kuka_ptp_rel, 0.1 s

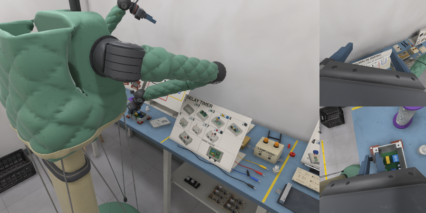R joints 75 13 -122 113 -144 34 38, 458 224 64, 1 59 -81, 100 -1 0, 18. L joints 51 46 -18 128 -118 83 16, 728 245 656, 74 -45 -51, -56 -82 -9, 110. Torso joints 865. Base. Camera -373 -815 840, 65 59 -49, 67 -74 -1

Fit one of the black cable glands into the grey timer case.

R: GRIP(0.0)
